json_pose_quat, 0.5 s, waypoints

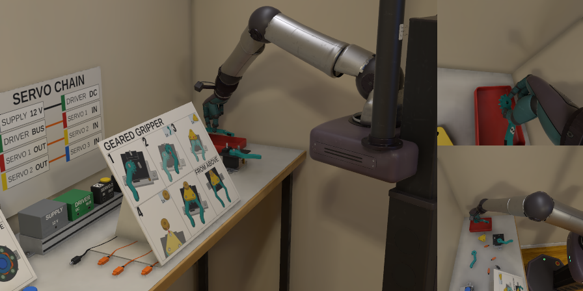R 773 -63 73, -1 -1 -100, 97 -24 -1, 13, tips 16 27 124, 15 66 125, 7 44 64, -10 43 57, -22 42 52. Base. Camera -795 1275 650, 72 -63 -30, -66 -75 -1
{"arm": {"position": [0.773, -0.063, 0.073], "rotation": [0.000, 0.789, 0.615, -0.005], "gripper": 0.013, "thumb": [0.016, 0.027, 0.124], "index": [0.015, 0.066, 0.125], "middle": [0.007, 0.044, 0.064], "ring": [-0.010, 0.043, 0.057], "little": [-0.022, 0.042, 0.052]}, "base": [0.000, 0.000, 0.000]}

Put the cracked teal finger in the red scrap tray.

{"arm": {"position": [0.773, -0.063, 0.056], "gripper": 0.000, "thumb": [0.016, 0.033, 0.123], "index": [0.016, 0.061, 0.124], "ring": [-0.010, 0.043, 0.056], "little": [-0.021, 0.042, 0.052]}}
